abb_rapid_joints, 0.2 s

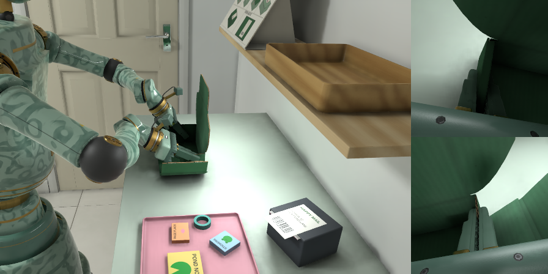R joints 77 37 -97 116 31 -103 131, 575 -151 856, 88 -10 -45, -12 -99 0, 2. L joints 73 24 -81 102 56 -95 101, 583 58 834, 63 -6 -77, -9 -100 0, 9. Torso joints 253. Base. Camera 373 -1041 1366, 23 87 -43, 97 -24 3
T_ROB_R: MoveAbsJ [76.6,36.7,-97.2,115.8,30.6,-102.5,130.9], vmax, fine, tool0;
T_ROB_R: g_MoveTo 2.1;
T_ROB_L: MoveAbsJ [73.3,23.9,-80.7,102.0,55.9,-95.4,101.3], vmax, fine, tool0;
T_ROB_L: g_MoveTo 8.9;
Set_torso [252.5];
Set_base [0.0,0.0,0.0];

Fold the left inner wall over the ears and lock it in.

T_ROB_R: MoveAbsJ [76.8,36.8,-97.2,116.1,30.9,-102.0,130.5], vmax, fine, tool0;
T_ROB_R: g_MoveTo 0.1;
T_ROB_L: MoveAbsJ [73.2,23.1,-80.9,100.9,56.8,-96.3,101.7], vmax, fine, tool0;
T_ROB_L: g_MoveTo 23.8;
Set_torso [251.5];
Set_base [-0.1,-0.2,0.0];
